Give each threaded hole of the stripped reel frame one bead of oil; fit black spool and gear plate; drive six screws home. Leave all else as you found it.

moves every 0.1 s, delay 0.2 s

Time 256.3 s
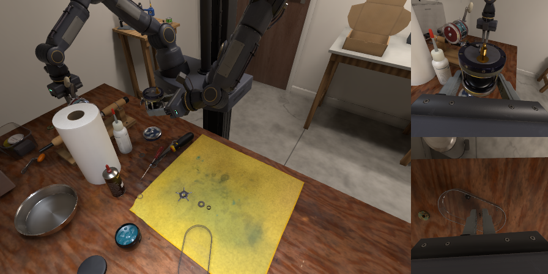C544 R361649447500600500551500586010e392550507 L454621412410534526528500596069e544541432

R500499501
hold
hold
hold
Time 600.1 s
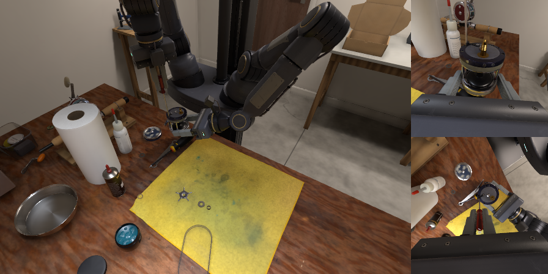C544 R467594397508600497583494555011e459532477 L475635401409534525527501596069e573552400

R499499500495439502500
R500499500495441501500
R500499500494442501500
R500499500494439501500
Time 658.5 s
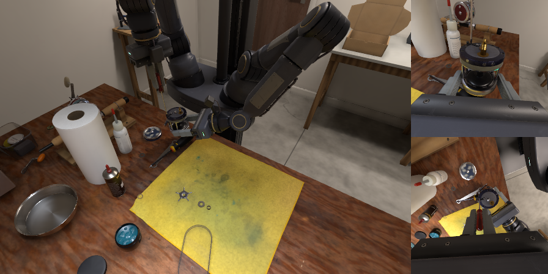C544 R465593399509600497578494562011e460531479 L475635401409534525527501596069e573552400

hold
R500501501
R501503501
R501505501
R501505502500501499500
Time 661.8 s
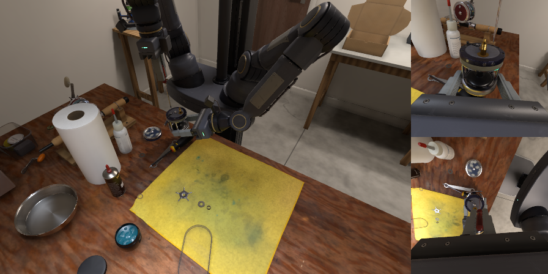C544 R467592408510599498521500598011e454528488 L475635401409534525527501596069e573552400

R500503502
R500504502
R500504501
hold
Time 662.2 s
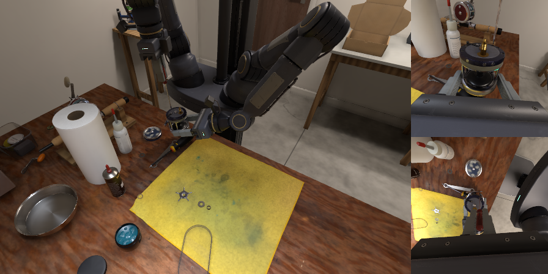C544 R467593408510599498521500598011e454528488 L475635401409534525527501596069e573552400

hold
hold
R500501502
R500503502
R501505502
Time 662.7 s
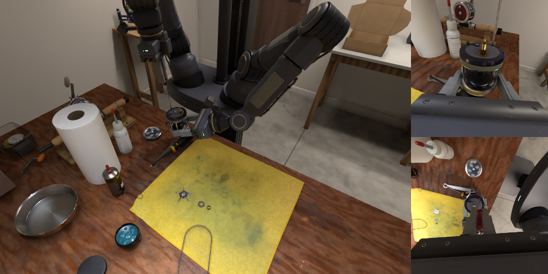C544 R467594408510599498521500598011e454528488 L475635401409534525527501596069e573552400

R501505502500502500500
R500503502501512500500
R500502502502523499500
R500502502503528499500
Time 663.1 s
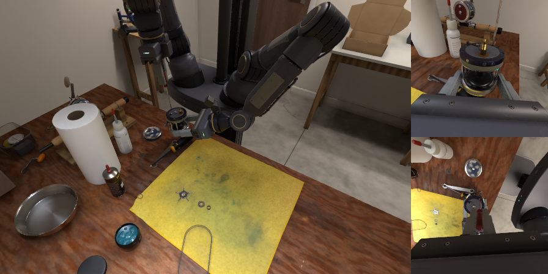C544 R467595408510599498522500597011e454528488 L475635401410534525527501596069e573552400

R501501502503530499500
R501501502503530499500
R501501503503529499500
R501502503503530499500e510499500
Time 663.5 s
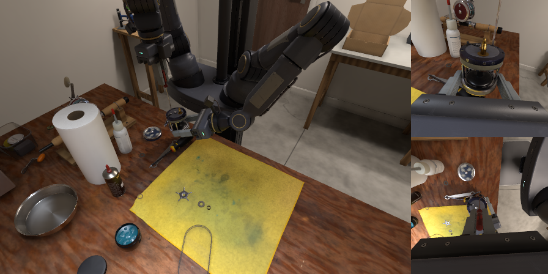C544 R467595408510599498557496582011e456527488 L475635401410535525527501596069e573552400

R501501503503530499500
R501501502503530499500
R501501502503528499500
R500498502502518500500
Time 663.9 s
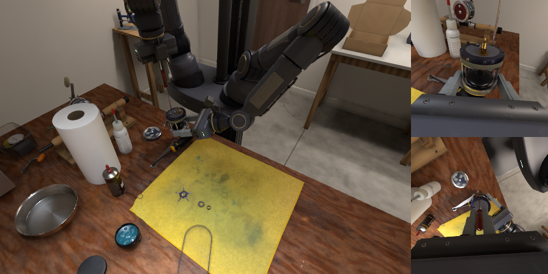C544 R467595409510599497586493551011e460527489 L475635401410534525527501596069e573552400

R500495502
R500495502
hold
R500499502500500499500
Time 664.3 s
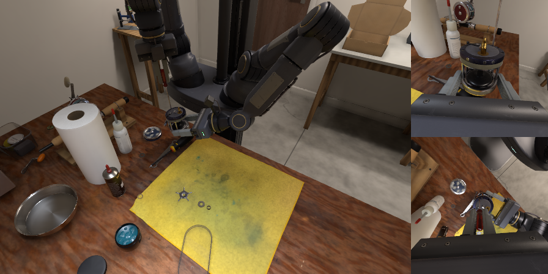C544 R467595409510599497596491526011e461527489 L475634402409534525527501596069e573552400

hold
hold
R500492502
R500485501500501500500
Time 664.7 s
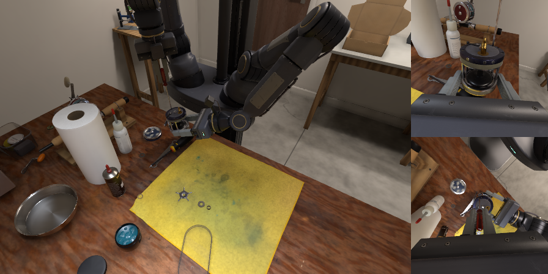C544 R467594409510599497596491526011e461527489 L475634401409534525527501596069e573552400

R499479501501505500500
R497478500501510500500
R496483498502517500500
R495491497503522500500
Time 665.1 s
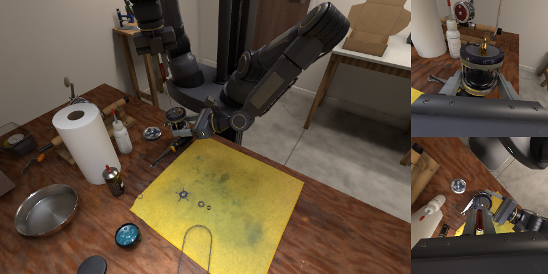C544 R467589409510599498597491523011e461527489 L475635401409534525527501596069e573552400

R495496496503526500500
R495497497503528500500
R494497497503529499500
R494498496504530499500e509504490
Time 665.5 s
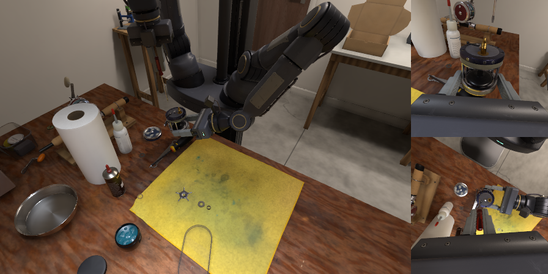C544 R466584407510600498599490492011e463527487 L475635401409534525527501596069e573552400

R493499496504530500500
R494498496503530501500
R494498497503530500500
R494499496503530500500
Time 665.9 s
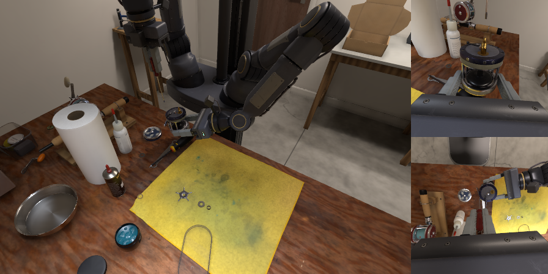C544 R463584405510600500586492449011e467529483 L475635401409534525527501596069e573552400

R494499496504531500500
R494498496504530501500
R494498496503531501500
R494499497503528501500
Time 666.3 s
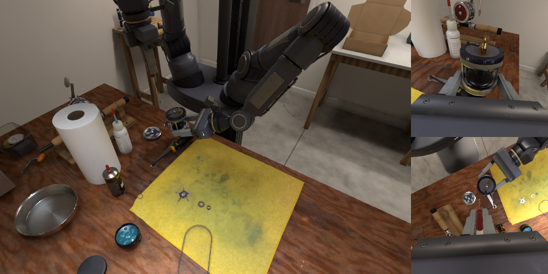C544 R461583402509600501555496416011e469531479 L475635401409534525527501596069e573552400

R496499499502518500500
hold
hold
hold
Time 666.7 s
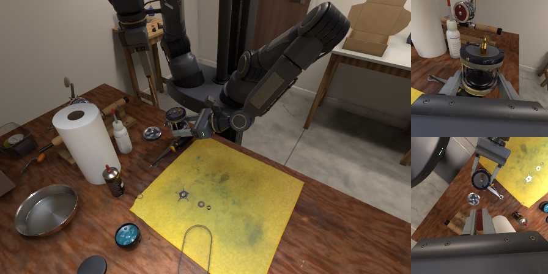C544 R458583400509600502520500402011e470532476 L475635401409534525527501596069e573552400

R507501499497504497500
R514502497495508494500
R519502494497509495500
R521502492499509498500e512505493
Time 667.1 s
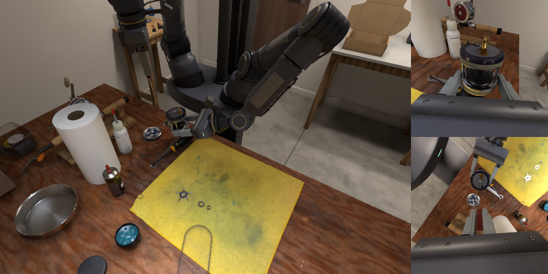C544 R460583400511599500517498401011e470532476 L475635401409534525527501596069e573552400

R520504491501509500500
R515506494501509500500
R508508497501509499500
R503510500501509499500
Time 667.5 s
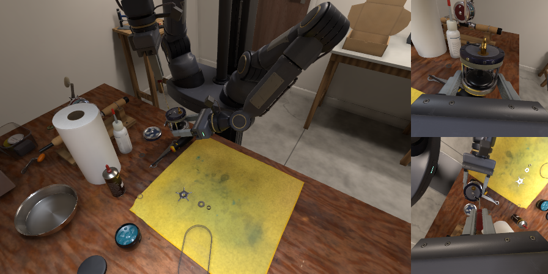C544 R468585396514599497503496400011e474533475 L475635401409534525527501596069e573552400

R501511501501508500500
R502511501501508500500
hold
R500501502500502500500
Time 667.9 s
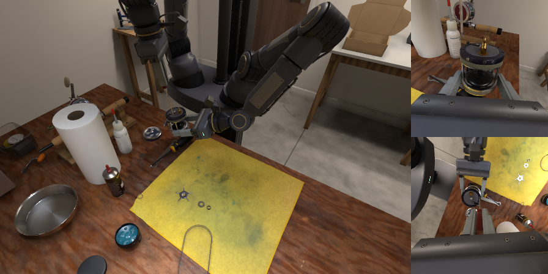C544 R470589395515599497490498401011e477534474 L475635401409534525527501596069e573552400

hold
hold
R499501502
R499502502
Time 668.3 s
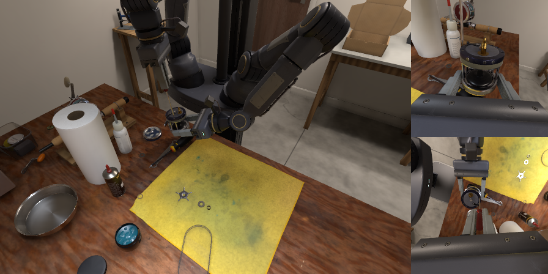C544 R471591395514599496485499401011e477534474 L475635401409534525527501596069e573552400

R500503501
R501504501
hold
hold
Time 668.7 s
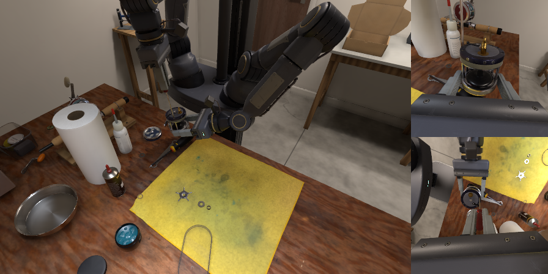C544 R471592395514599496485498401011e477534474 L475635401409534525527501596069e573552400

hold
R500501502
R500503502
R500505502
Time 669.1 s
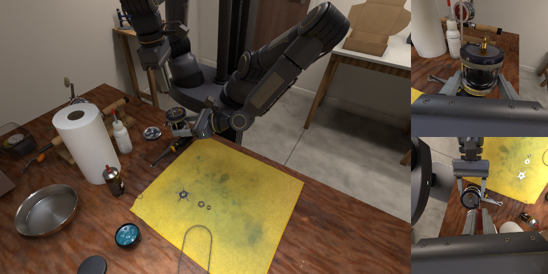C544 R471593395514599496485499401011e477534474 L475635401409534525527501596069e573552400

R501505501500502500500
R501503501502510500500
R500502501503520499500
R500502501503525499500
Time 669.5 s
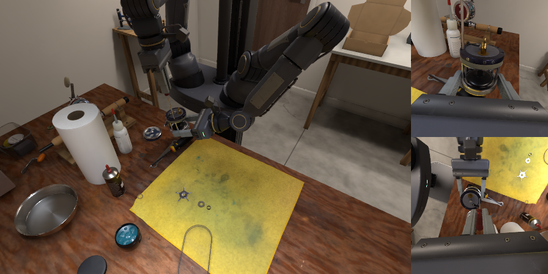C544 R471594395514599496484499401011e478534474 L475635401409534525527500596069e573552400

R500501501503526499500
R500501501504526499500
R500502501504526499500
R500502501504526499500e510504495
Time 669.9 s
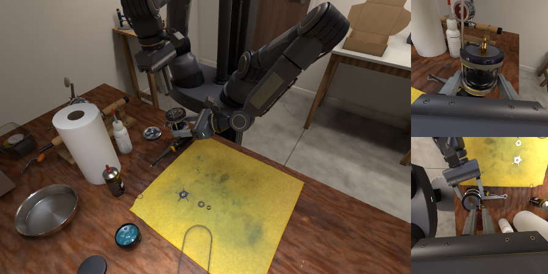C544 R471594395514599496449504414011e480535474 L475635401410534525527500596069e573552400

R500502501504526499500
R500502501503526499500
R499502501503524499500
R499498502502515499500
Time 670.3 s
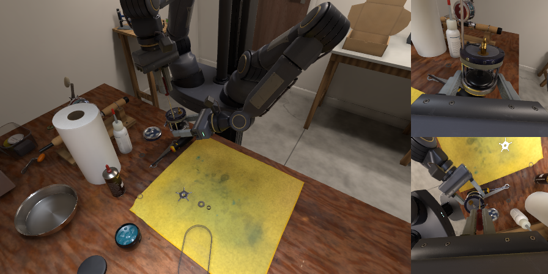C544 R471594394514599497421509440011e483536472 L475635401410534525527500596069e573552399

R499495502
hold
hold
hold
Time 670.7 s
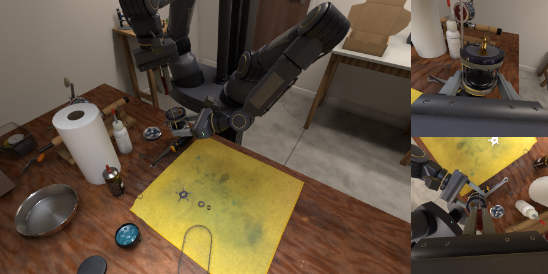C544 R471594394515599496411512455011e484537472 L475634401409534525527501596069e573552400

R499494501
R498488502
R496484503
R494482504
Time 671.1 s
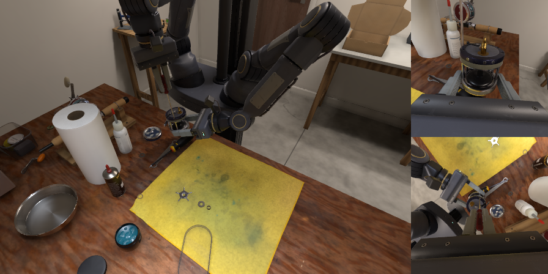C544 R471592394515599497411512455011e484537472 L475634401409534525527501596069e573552400

R491483507
R490485509
R494491507
hold
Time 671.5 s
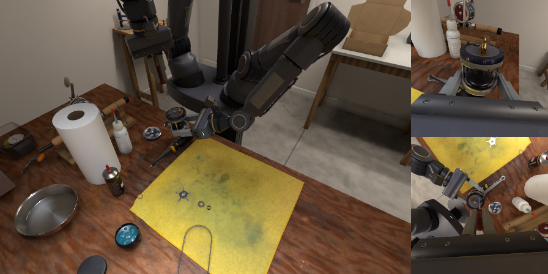C544 R467585396515599496411512455011e482536473 L475635401409534525527501596069e573552400

hold
hold
R499491502499495501500
R497484502498489501500
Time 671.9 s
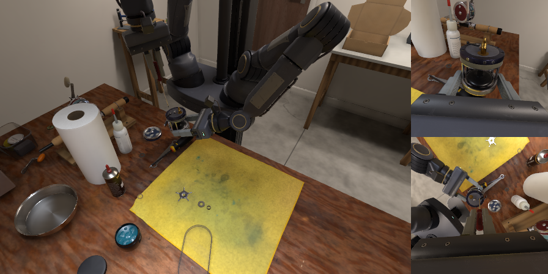C544 R467584397515599496411512455011e481535474 L475635401409534525527501596069e573552400

R496487503497481501500
R495494503497475502500 L502498499
R495498503497471502500 L512498488
R494499504496468503500e495500501 L523498477501500500500
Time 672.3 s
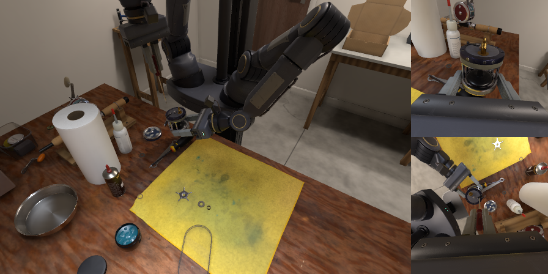C544 R465579397514599496423508437011e479534474 L475635401409534525527501596069e573552400

R494500504496467503500e496499502 L529498472
R494500504496466503500 L530498472502500499500
R494500504497467502500 L530498472
R494500504497466502500 L529499471501500499500
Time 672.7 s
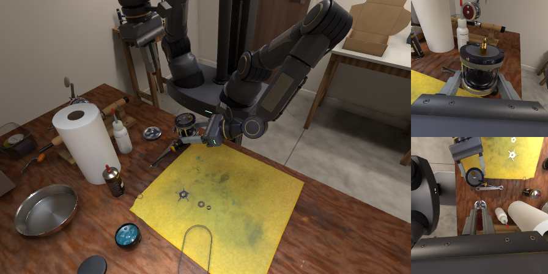C544 R463579398511599497460502408011e476534475 L485634391410534526527499596069e575551402

R494500504497467502500 L528500472501500499500
R494500504497467502500 L528500473502500499500
R494500504498467502500 L528502473e508511494
R494500504498467503500 L527504474501500500500e508513492
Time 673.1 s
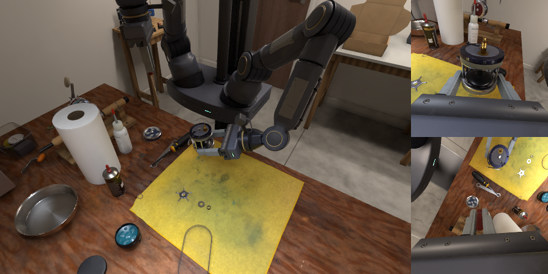C544 R460580399509600498510497401011e472532476 L498634378410535527527496596069e577551402

R494500504498467502500 L526505475501500500500e506514491
R494500504498466502500 L525505475e505515490
R493500504498466502500 L525505475501500499500e505516490
R494500504498467502500 L526506475
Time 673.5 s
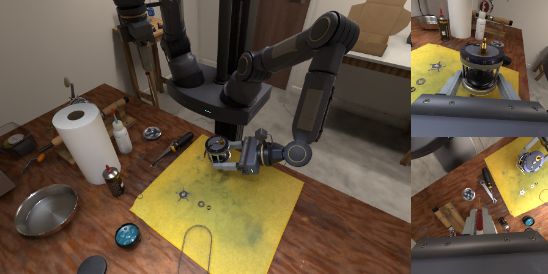C544 R458580400507600499557495418011e469532477 L510637366411535528528494596069e580556399

R494500504499466502500 L526506475501500500500
R494500504499467502500 L525505476501500500500
R493500504499466502500 L526506474
R494500504499466502500e496500501 L524506476501500499500
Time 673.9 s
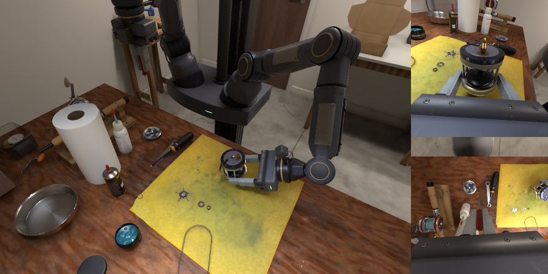C544 R456580401504600499590496456011e465531478 L521640355411536529528492596069e582563395

R494500504499466502500 L520508481
R494500504500467501500 L513510488
R494500504500468501500 L506509495
R495502504500471501500 L501507499
